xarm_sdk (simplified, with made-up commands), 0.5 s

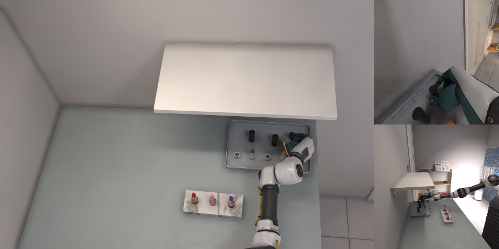R 557 -781 48, 78 -9 -61, -12 -99 0, 13, tips 15 27 124, 15 66 125, 6 43 74, -10 40 66, -21 39 59. Base. Camera -42 -217 1438, 51 -15 -85, -43 -90 -10
arm.set_servo_cartesian([556.6, -781.3, 48.2, -179.8, -52.1, -6.9])
arm.set_gripper_position(111)
arm.move_thumb(15.2, 26.8, 124.0)
arm.move_index(15.4, 65.8, 125.3)
arm.move_middle(5.8, 43.0, 73.8)
arm.move_ring(-9.6, 40.5, 65.6)
arm.move_little(-20.9, 38.9, 59.4)
base.move(0.0, 0.0, 0.0)

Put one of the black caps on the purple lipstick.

arm.set_servo_cartesian([556.7, -781.3, 48.2, -179.8, -52.1, -7.0])
arm.set_gripper_position(0)
arm.move_thumb(16.3, 38.0, 121.4)
arm.move_index(17.3, 52.8, 121.9)
arm.move_middle(6.8, 43.0, 70.8)
arm.move_ring(-9.6, 40.5, 62.6)
arm.move_little(-20.9, 38.8, 56.4)
base.move(-0.1, -0.1, 0.0)
